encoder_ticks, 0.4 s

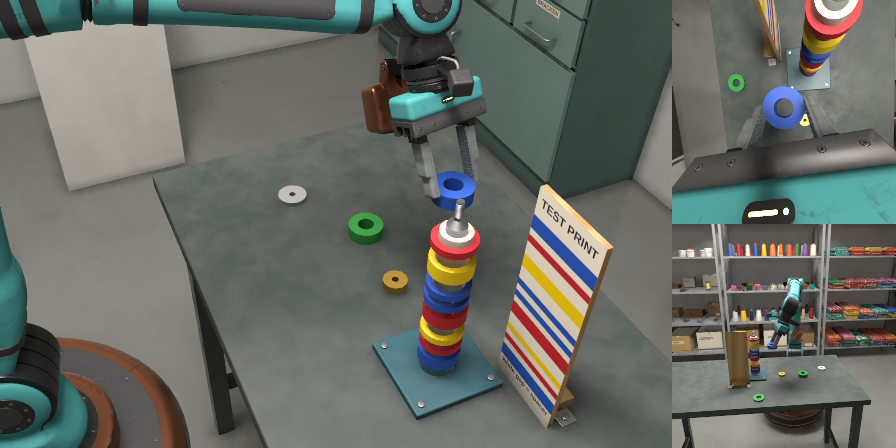R joints 18 1 98 -26 73 -102, 638 -288 226, 0 -44 -90, -100 0 0, 54. Camera 119 -851 812, 39 64 -66, 85 -52 1
2255,2059,3168,1752,2882,883,54

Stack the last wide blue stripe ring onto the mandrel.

2320,2039,3085,1767,2947,779,45
